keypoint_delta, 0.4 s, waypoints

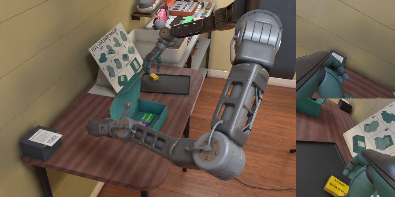R 18 852 1636, 0 100 -1, -84 0 -55, 49, tips 15 15 124, 21 79 125, 4 79 125, -12 79 122. L -192 728 981, -11 50 86, 99 0 12, 31, tips 15 -24 124, 21 -70 125, 4 -70 125, -12 -70 122. Base. Camera 1741, -1 54 84, 100 2 0

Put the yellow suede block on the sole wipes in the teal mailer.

R501531494491500493507500505t500505500i500495500m500496500r500495500 L500500500505500500496500499t500500501i500500500m500500500r500501500 B500500500
